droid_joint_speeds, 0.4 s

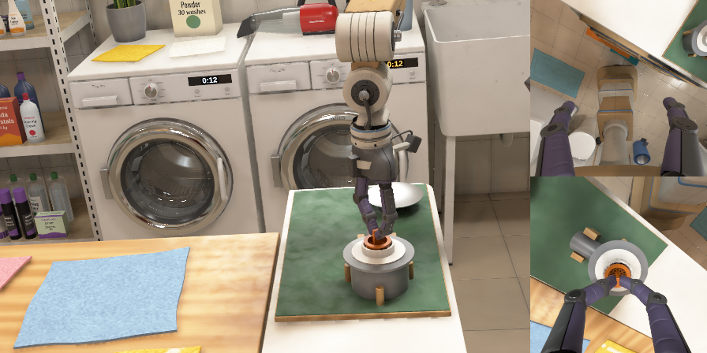R joints 93 42 -112 94 -70 0 49, 398 -331 116, 0 0 -100, -4 100 0, 0, tips 0 -9 145, 0 6 146. L joints 114 -15 -90 90 -83 23 -74, 283 -29 292, 0 0 -100, 0 -100 0, 126, tips 0 75 146, 0 -74 147. Torso joints 637. Base. Camera 934 606 711, -33 -85 -41, -91 40 -11

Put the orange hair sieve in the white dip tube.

[-0.06, -0.01, -0.01, -0.03, 0.04, -0.03, -0.02, 1.00, 0.000, 0.000, 0.000, 0.000, 0.000, 0.000, 0.00, 0.00, 0.00, 0.00, 0.00, 0.00, 0.00, 0.00, 0.000, 0.000, 0.000, 0.000, 0.000, 0.000, 0.000, 0.000, 0.000, 0.000]
